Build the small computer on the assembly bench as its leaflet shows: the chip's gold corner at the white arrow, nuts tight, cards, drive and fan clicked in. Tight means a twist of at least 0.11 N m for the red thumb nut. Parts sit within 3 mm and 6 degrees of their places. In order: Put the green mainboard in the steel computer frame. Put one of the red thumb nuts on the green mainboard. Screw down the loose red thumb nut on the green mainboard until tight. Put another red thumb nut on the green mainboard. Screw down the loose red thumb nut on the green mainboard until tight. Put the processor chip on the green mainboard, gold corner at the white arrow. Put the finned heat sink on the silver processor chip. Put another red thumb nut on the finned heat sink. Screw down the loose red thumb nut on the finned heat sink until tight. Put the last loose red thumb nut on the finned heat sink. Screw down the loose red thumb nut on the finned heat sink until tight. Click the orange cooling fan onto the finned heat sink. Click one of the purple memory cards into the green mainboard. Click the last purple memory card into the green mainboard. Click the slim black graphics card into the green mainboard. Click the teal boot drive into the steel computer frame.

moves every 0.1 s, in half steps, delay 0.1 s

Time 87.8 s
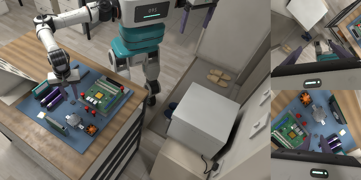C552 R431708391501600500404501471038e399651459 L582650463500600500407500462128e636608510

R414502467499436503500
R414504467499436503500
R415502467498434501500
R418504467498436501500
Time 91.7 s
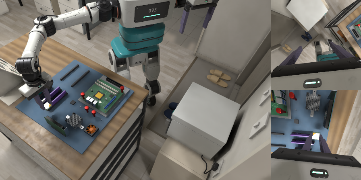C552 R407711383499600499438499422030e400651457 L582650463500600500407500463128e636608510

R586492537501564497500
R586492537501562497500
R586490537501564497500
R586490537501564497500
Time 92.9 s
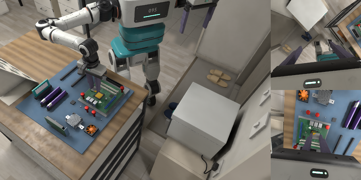C552 R461706406500600500411500546030e403653453 L582650463500600500407500463128e636608510

R506552503e497506504
R500534500
R500516500
hold
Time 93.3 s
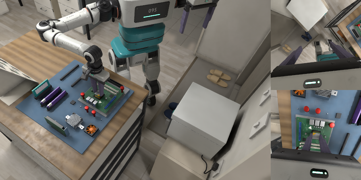C552 R464717408500600500416500554030e403654452 L582650463500600500407500463128e636608510

hold
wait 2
R500502500502500499500
R501506497503500501500
R502510499
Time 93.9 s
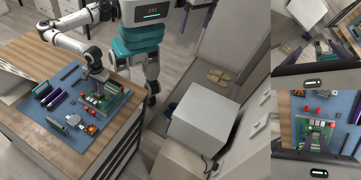C552 R464717408500600500416500554030e403654452 L582650463500600500407500462128e636608510

R500510500
R500510500
R500510500
R500508500
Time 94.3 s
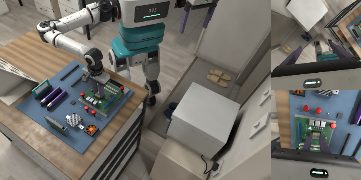C552 R464719408499600501416499554030e404655452 L582650463500600500407500462128e636608510

hold
hold
R500500500502502499515
R500500500502502499510
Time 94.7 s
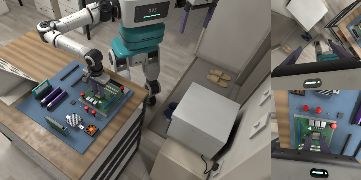C552 R464720408500600501416499554030e404655452 L582650463500600500407500463128e636608510

R500500500500500500500
hold
hold
hold
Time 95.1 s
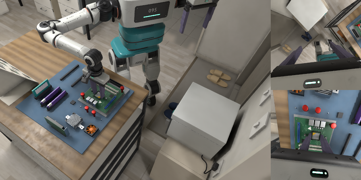C552 R464720408500600501416499554040e404655452 L582650463500600500407500463128e636608510

hold
hold
R500478500
R498456496500496500532
R489444483500482500500
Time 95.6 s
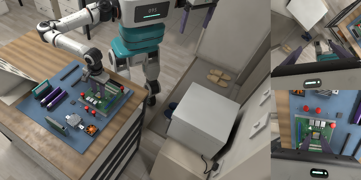C552 R464717408500600501416499554040e404655452 L582650463500600500407500462128e636608510

R478446469500464500500
R469464456500450500500
R464484447500440500500
R463496445500436500500
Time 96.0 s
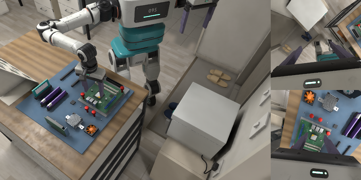C552 R459708400500600501404500526072e405654450 L582650463500600500407500463128e636608510

R462500443498436501500
R462500443497436499500
R462500443497436499500
R462500443498436501500
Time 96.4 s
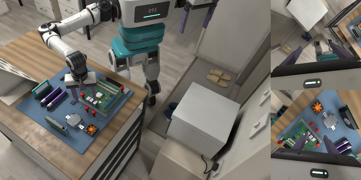C552 R450707388501600501402501478072e407655447 L582650463500600500407500463128e636608510

R462500443498436501500
R462502443498436501500
R463504445498438501500
R471518455498448501500
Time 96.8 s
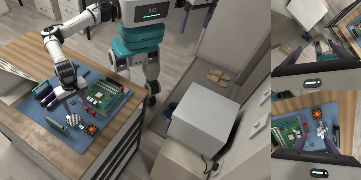C552 R443708377500600501420501440072e412656442 L582650463500600500407500463128e636608510

R478534464496460502500
R487538480496478502500
R494532494
R500518500
